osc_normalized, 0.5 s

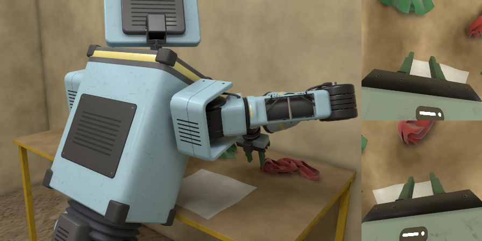R 420 -214 899, 42 1 -91, 0 -100 -1, 41. L 423 -3 899, 42 0 -91, 1 -100 0, 40. Base. Camera -677 -757 1366, 74 62 -26, 64 -77 1

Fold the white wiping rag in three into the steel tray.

[-0.041, 0.009, -0.120, 0.000, -0.001, -0.007, 0.26, -0.036, -0.002, -0.120, -0.001, -0.001, -0.006, 0.27, 0.000, -0.001, 0.001]
